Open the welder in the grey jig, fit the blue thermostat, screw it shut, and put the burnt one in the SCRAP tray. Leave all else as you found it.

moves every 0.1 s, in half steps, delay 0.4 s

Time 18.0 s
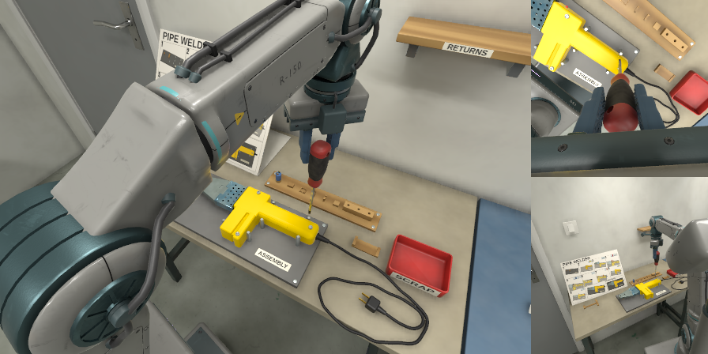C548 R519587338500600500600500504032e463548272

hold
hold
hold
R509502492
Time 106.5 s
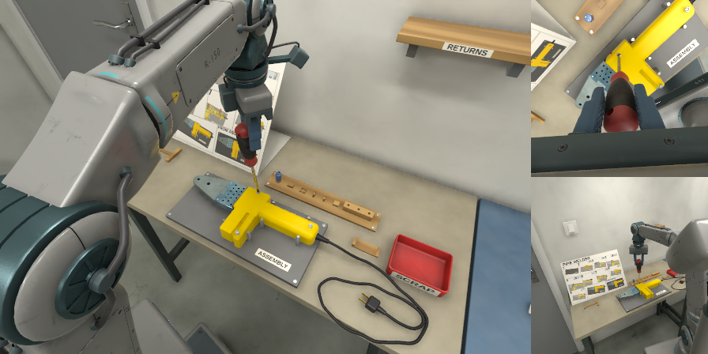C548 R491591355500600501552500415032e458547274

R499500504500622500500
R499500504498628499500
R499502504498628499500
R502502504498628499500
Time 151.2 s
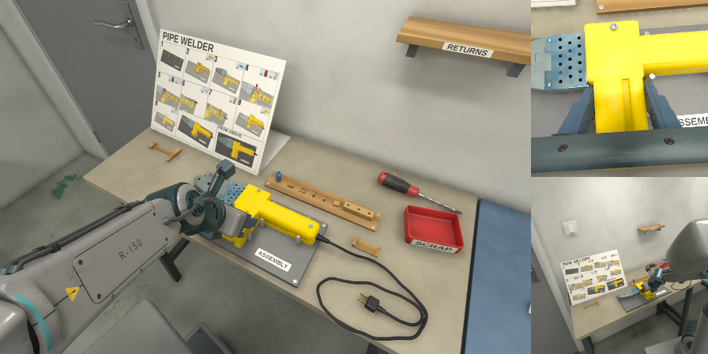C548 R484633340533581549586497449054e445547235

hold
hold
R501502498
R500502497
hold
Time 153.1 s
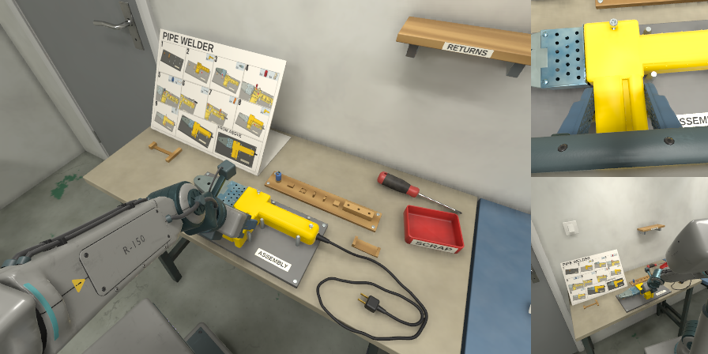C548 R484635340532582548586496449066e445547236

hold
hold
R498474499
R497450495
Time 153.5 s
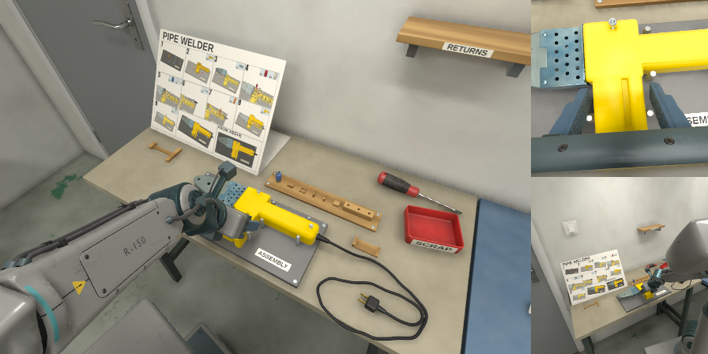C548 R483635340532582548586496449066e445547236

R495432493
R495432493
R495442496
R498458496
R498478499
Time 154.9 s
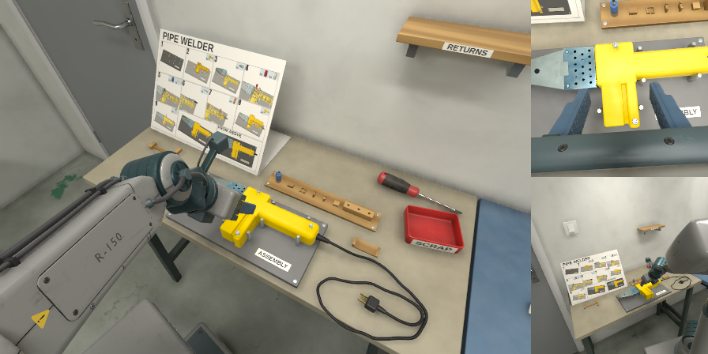C548 R482617338532582548586496449066e447549226

R536472535498522493500
R542472540498526490500
R546470548499528489500e485486581
R552470554499532489500e488488589
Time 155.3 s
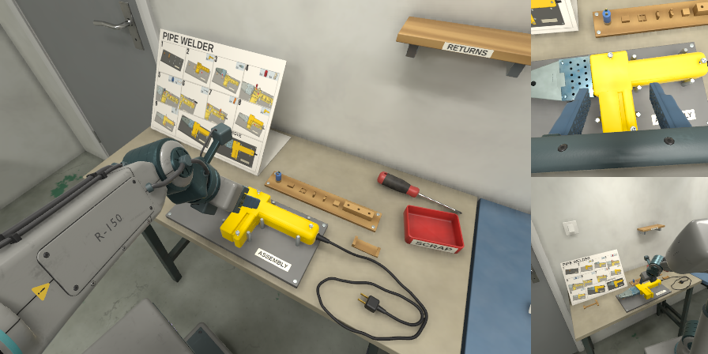C548 R485614341537582544582493443066e446548230

R558472559501534490500e499492598
R564476564503536490500
R569482568503538490500
R573488569506540490500
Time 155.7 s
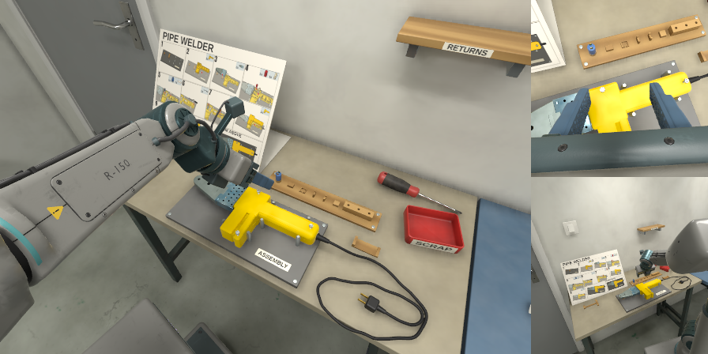C548 R494608350550579535569487429066e443545244

R580498567508542491500e541520610
R587504562512544492500e555528603
R596512554514544493500e567536598
R597520550516544493500e569542592
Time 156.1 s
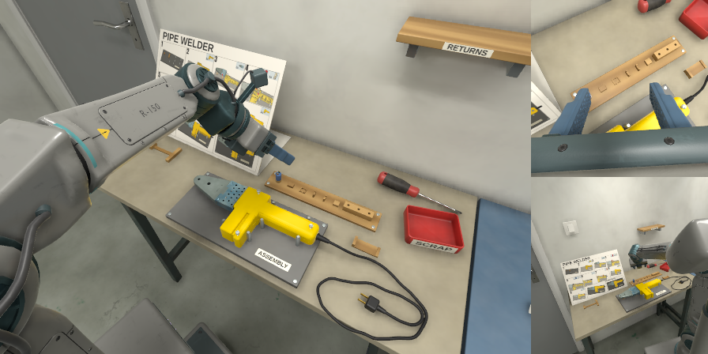C548 R509604365564575519544484412066e446545271

R600526539518544494500e575546581
R605532527519544495500e579552571
R604536516519544495500e581556559
R601538504518544497500e580558548
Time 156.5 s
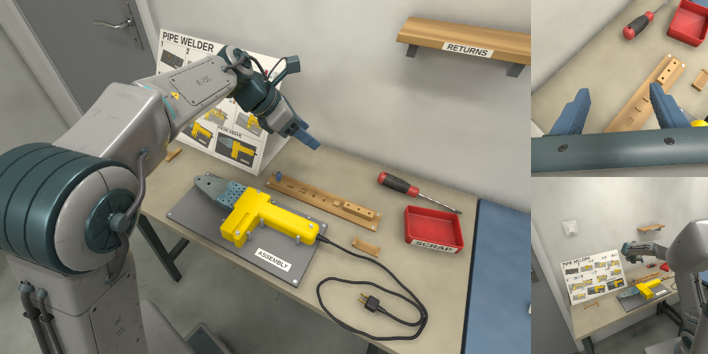C548 R528606376571570504514491401066e459552292

R597540493518542497500e576556537
R592538483518540497500e571554528
R585538480517536498500e564550520
R573534478514532499500e557546513
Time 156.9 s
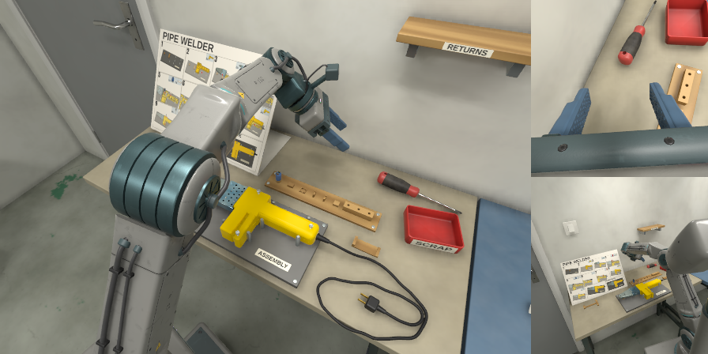C548 R549613380572569490482504402066e475564304

R562532476513528497500e548540508
R548526477510524498500e536532504
R535518480507516498500e527522505
R522510487503510500500e517516501
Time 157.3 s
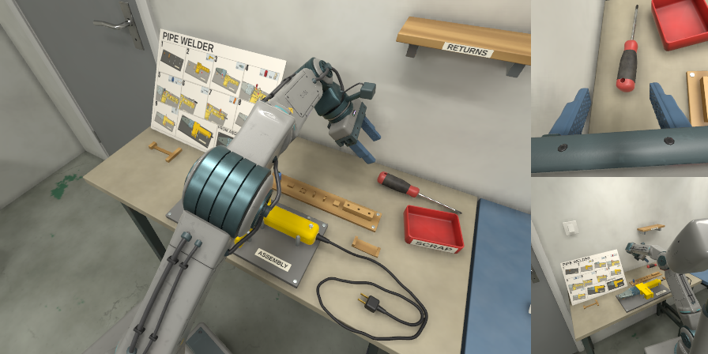C548 R566620376568570479457516411066e489574309

R509506495
R503502500
hold
hold
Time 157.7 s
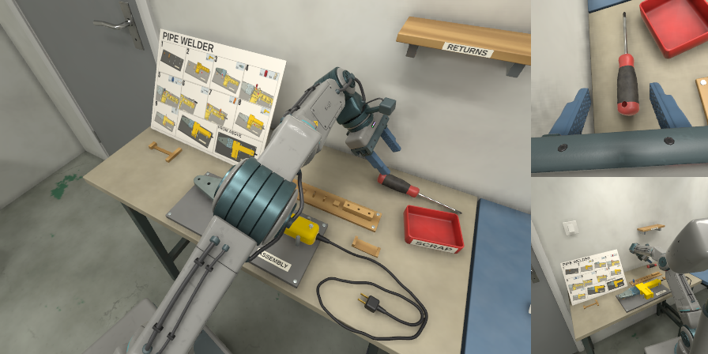C548 R574625372566570474447520418066e494579310

R507522498499500502481
R514546493495502503500
R520566491491502505500
R520564491492502506500
R518554491
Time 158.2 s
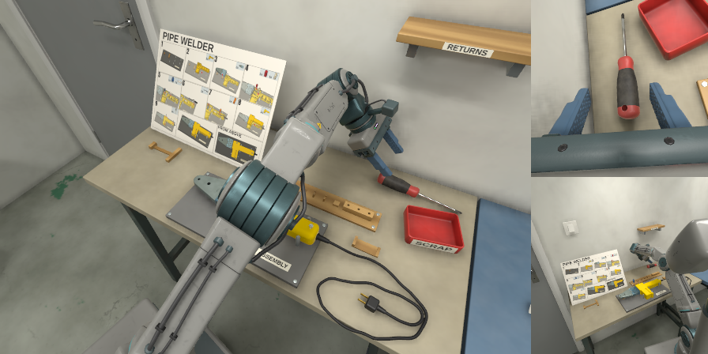C548 R575625372566570474446520418066e495580310

R515538492499500502500
R507520495
R503508500
hold
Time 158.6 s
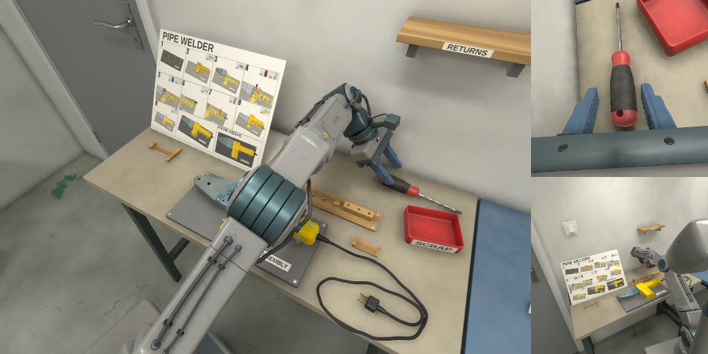C548 R578638371563571469444514418047e499586312

hold
R500500500500500500460
R500500500500500500460
R500500500500500500465
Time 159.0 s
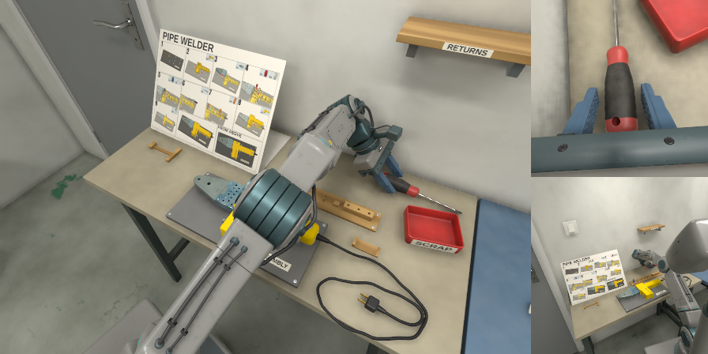C548 R580641370563571469444514418047e500587312

hold
hold
hold
hold
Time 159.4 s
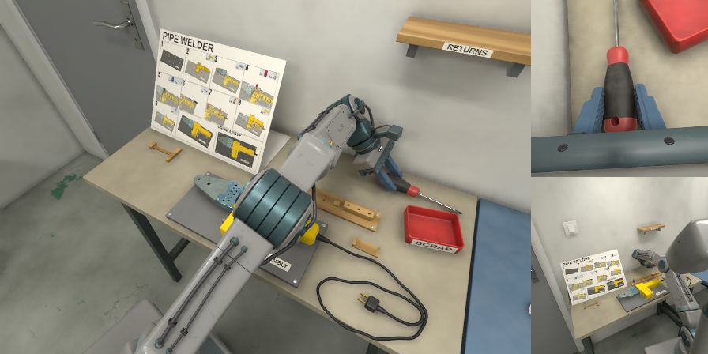C548 R580641370563571469444514418033e500587312

hold
R498476499
R498452496
R488438483
R477444465
R465454442501502498500
R452462429506506499500
R437454429522518505500e461418418
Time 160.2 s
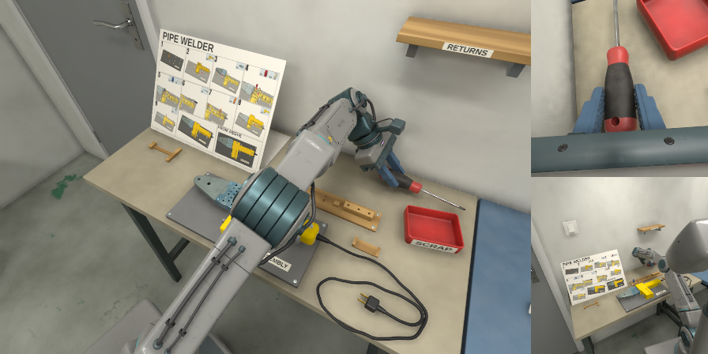C548 R579634369563572469444514418033e498584311

R426438436538532508500e454424415
R420424449551548511500
R417418462557558516500
R421414476557564519500
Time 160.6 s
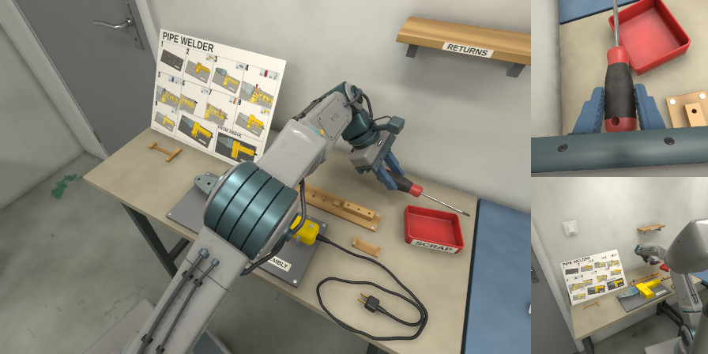C548 R570625356561574471440519422033e491568297

R428416489555566522500
R439420517549568525500
R450422539547570528500
R465430564541568529500
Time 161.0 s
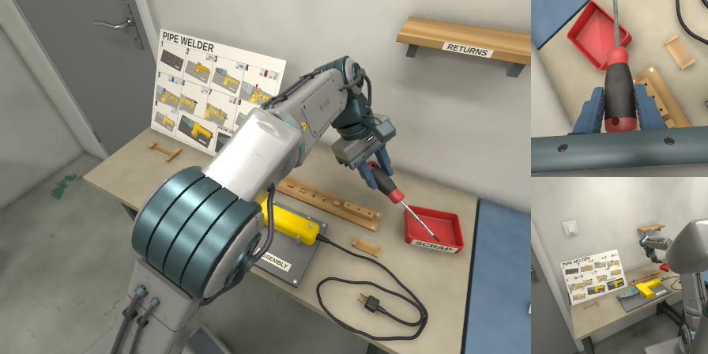C548 R554609347544588482415535461033e481556283

R476440576535566529500
R483468580528558529500
R485502571522550526500
R490544546513532516500
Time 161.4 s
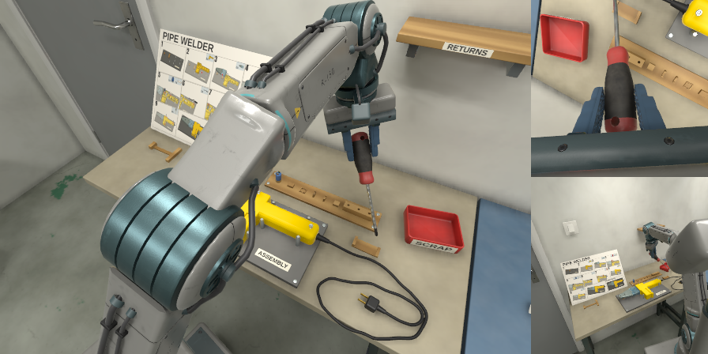C548 R543594353522597497404522515033e481557285

R496576520506516508500
R497586503
R500580500
R499564502
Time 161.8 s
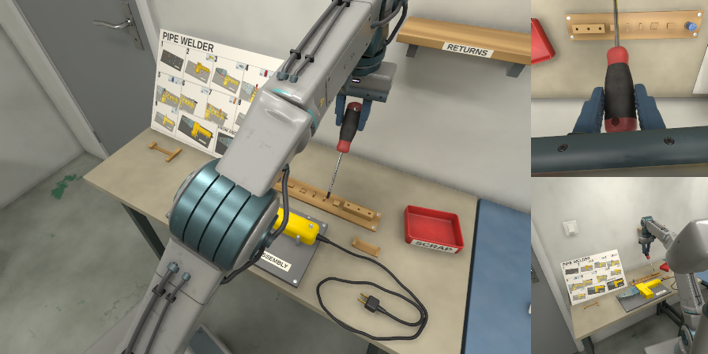C548 R539593367506599508413502549033e488565295

R500546500
R500522500e508500494
hold
hold
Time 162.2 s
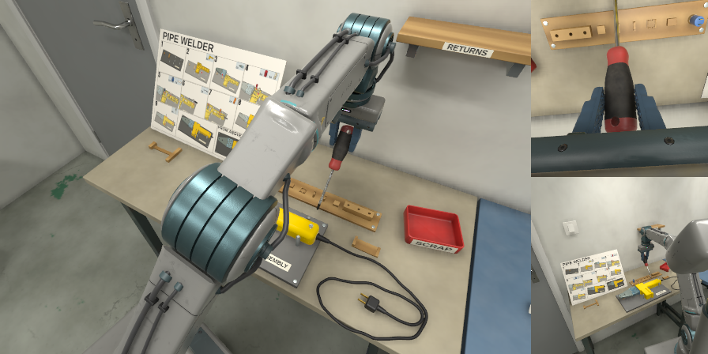C548 R539608368506599509414500551033e487562291

hold
R490500487500500500508
R483500473
R476486460496500502500
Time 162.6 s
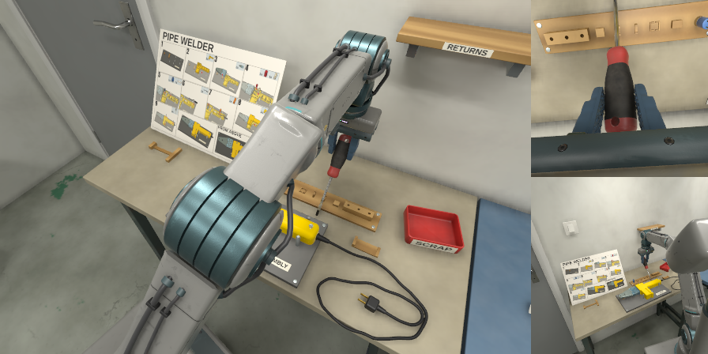C548 R540612368506599509414500551033e488562289

R476476457495500503500
R473472454493500505500
R472474453492500504508
R472480456492500504500
R475484455492500504500
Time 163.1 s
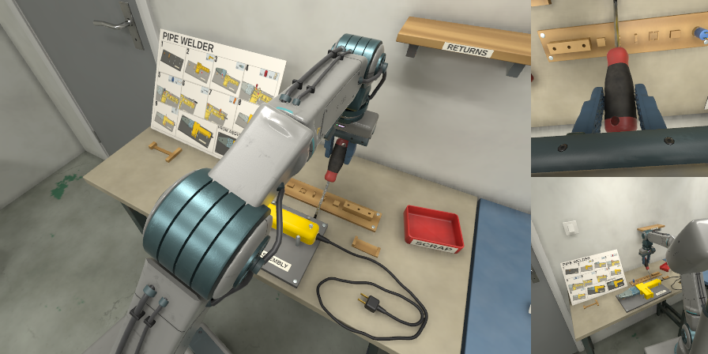C548 R537612363505599509414500551034e485559285

R476486457493500505500
R478492461495500503500
R480498465495500503500
R483502470
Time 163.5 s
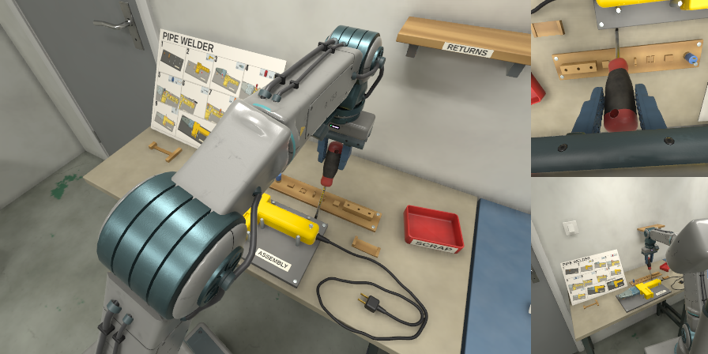C548 R531607354503600504414500551034e479554280

R488506483
hold
hold
hold
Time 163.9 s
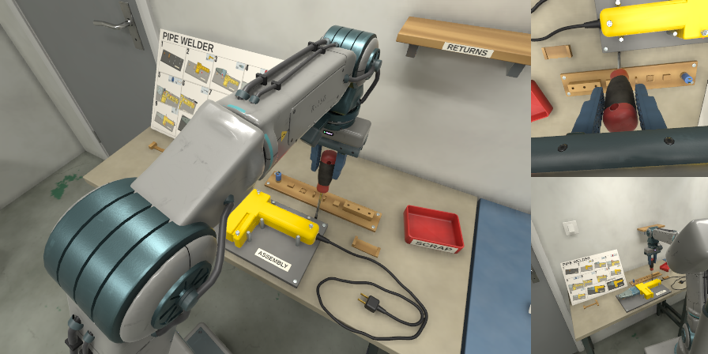C548 R527605346501600501414500551034e473551276

R503480500499504502490
R502454501499508502500
R502428501499510502500
R498420499500512500500
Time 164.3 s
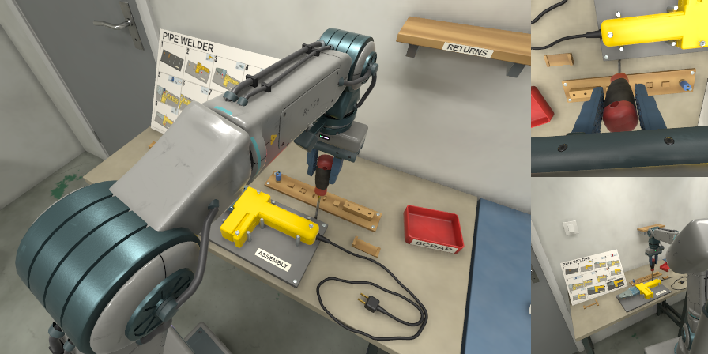C548 R525605344500600500414500551034e471550274

R491430489500512500500
R479450475500512500500
R465474461498512499500
R459492453498510499500
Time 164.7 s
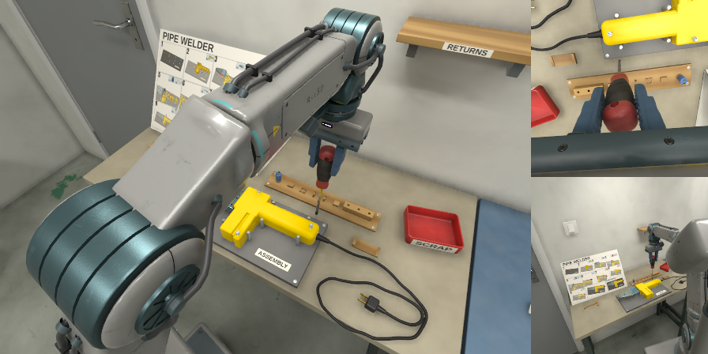C548 R525595344499600500417500556033e472551276

R461500457500508500500
R473502467500506500500
R486502483500504500500
R494502495
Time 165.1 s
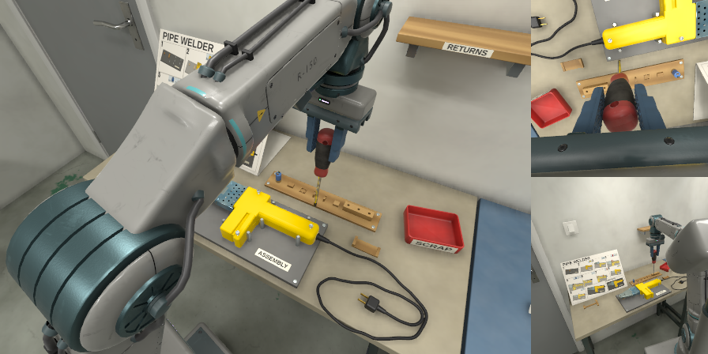C548 R520586338500600499422500563033e464548271

R500500500
hold
hold
hold
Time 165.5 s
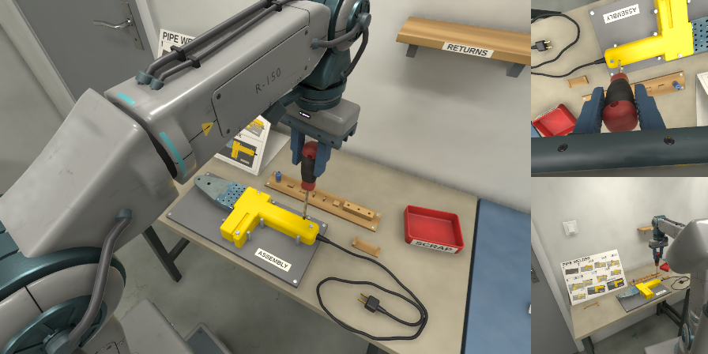C548 R515586333500600500425500566033e458546268

R512502495
R522504490
R525508489
R516512493500502500500
R508516496500512500500
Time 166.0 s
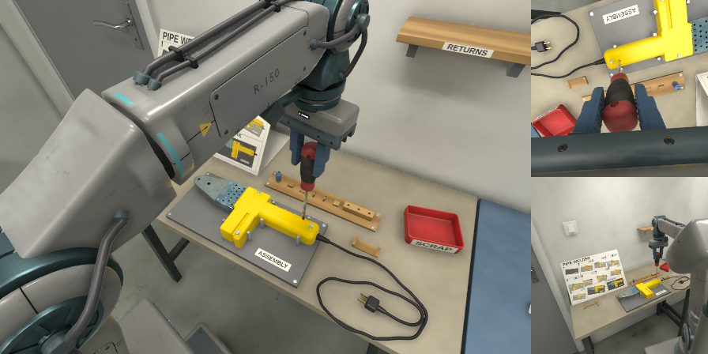C548 R516587332500600500424500566033e459546268

R503516500500530500500
R499510504500564500500
R498506506498594499500
R499506507500610500500
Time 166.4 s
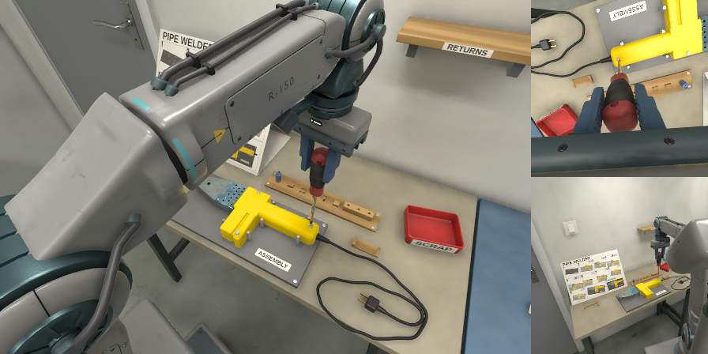C548 R519589331500600500425500567033e460546268

R501506506501612498500
R502506507500612500500
R505506507500614500500
R505506507500614500500
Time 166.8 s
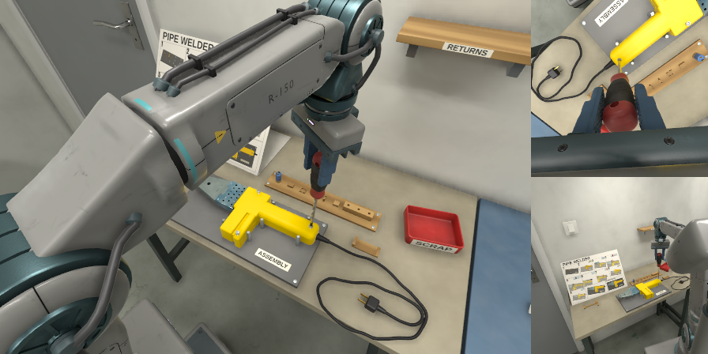C548 R519590331500600500475500597033e460546269

R506506505500614497500
R506506505498614499500
R509506502500614500500
R509506502501614498500
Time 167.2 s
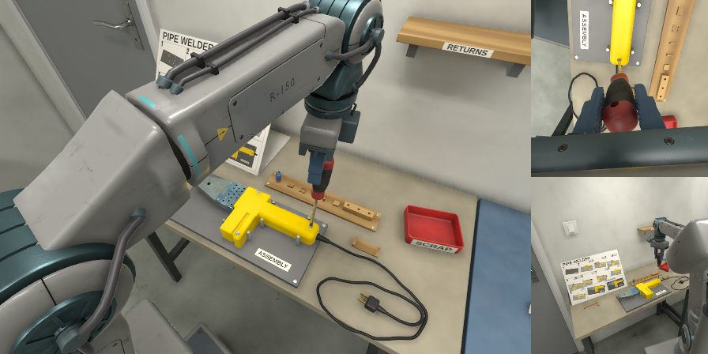C548 R520590332500600500551500586033e460547270

R507506501500606497500
R506506502498570499500
hold
hold
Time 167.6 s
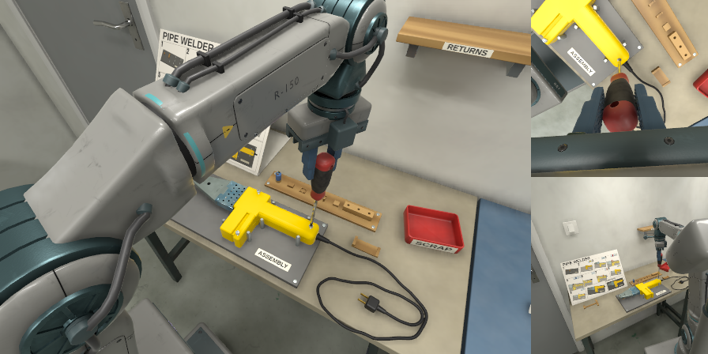C548 R521590333499600500594501533033e461547271

hold
R499506502501450498500e501500490
R496506499501400498500
R496506499501374498500
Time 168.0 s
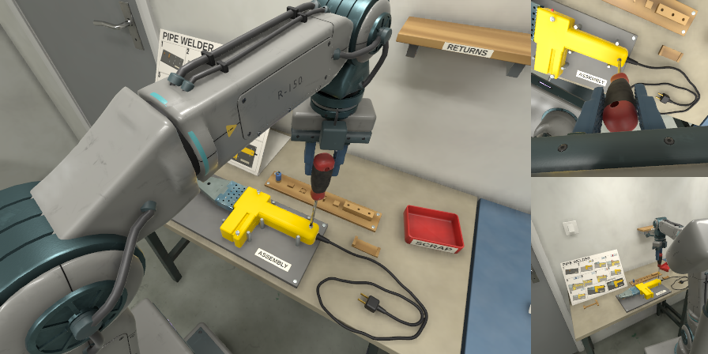C548 R521590333499600500600501493033e461547272

R496506499501372498500
R497506497501372498500
R497506495503370500500
R499506494501370498500
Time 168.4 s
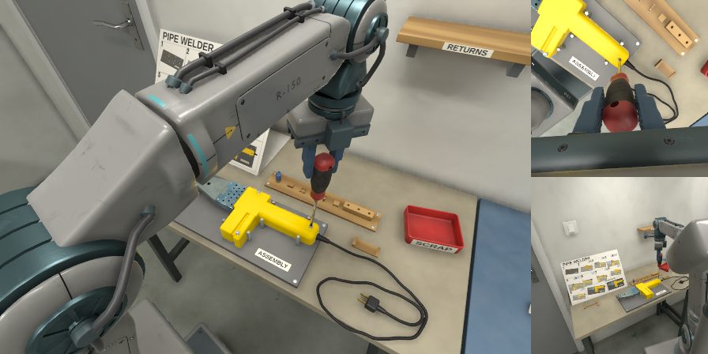C548 R520590333500600500589500546033e461547270

R499506494500370500500
R501506496500370500500
R502506494500370500500
R504506495501370498500
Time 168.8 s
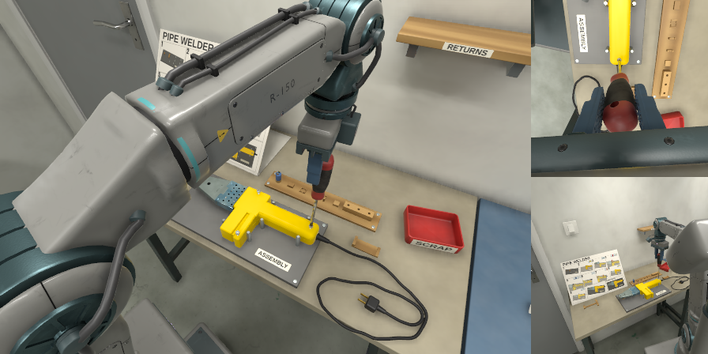C548 R519590332500600500520500598033e460547269

R505506494500370500500
R505506497500372500500
R507506498500372500500
R508506499500370500500
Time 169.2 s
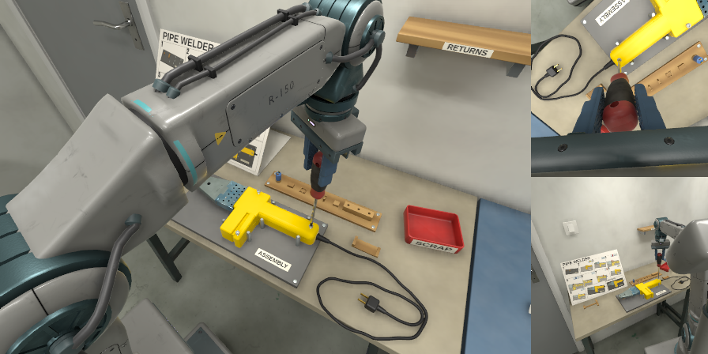C548 R519590331500600500436500576033e460547268

R508506499500370500500
R509506502500370500500e512502492
R507506504501370498500
R507506504502370501500
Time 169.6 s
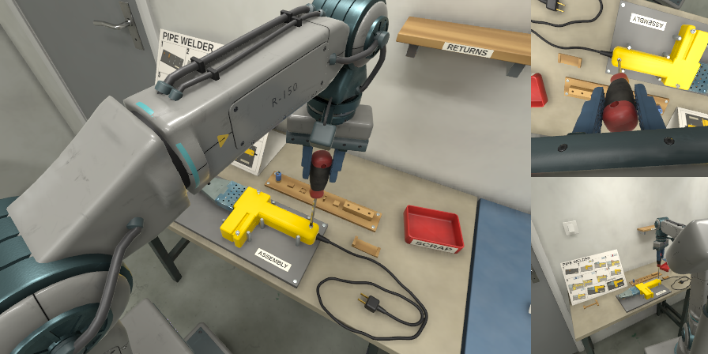C548 R520590330500600500400500497033e461547268

R506506505501370498500
R504504508501370498500
R502504507500380500500
R503504505500422500500
